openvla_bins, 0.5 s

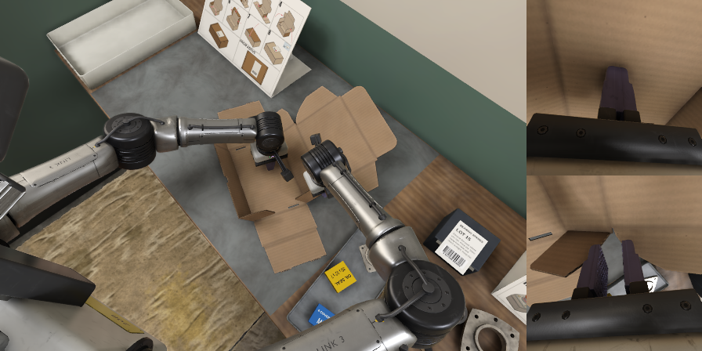R 170 31 858, 24 35 90, 91 -41 -9, 20. L 18 -37 978, 2 44 90, -95 29 -12, 0. Base. Camera 878, -2 -44 -90

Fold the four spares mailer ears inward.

73 147 123 129 129 127 59 128 128 128 128 128 128 1 128 128 128
